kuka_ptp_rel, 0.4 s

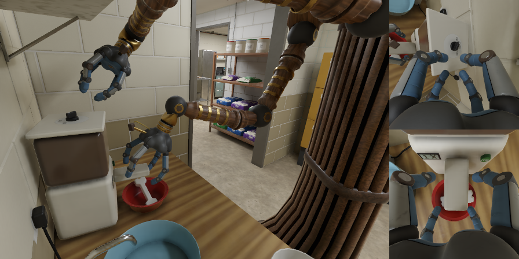R joints -50 31 19 77 -8 -74 133, 735 252 156, 43 30 -85, -12 -91 -39, 120, tips 0 -70 179, 69 0 179, 0 69 179, -69 0 179. L joints 24 97 -104 78 61 -99 -42, 875 264 452, 31 62 -72, -1 76 65, 47, tips 0 33 179, 33 0 179, 0 -33 178, -33 0 178. Torso joints 513. Camera 442 827 557, 14 -93 -35, -99 -16 3

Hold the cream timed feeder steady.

R: PTP_REL {A1 0.03, A2 0.08, A3 -0.01, A4 -0.24, A5 -0.02, A6 0.16, A7 0.01}
R: GRIP(120.7)
L: GRIP(40.5)
L: SET_index({index_x -6.0, index_y 0.0, index_z -0.1})
L: SET_middle({middle_x -0.1, middle_y 9.8, middle_z -3.1})
L: SET_ring({ring_x 6.3, ring_y -0.1, ring_z -0.1})
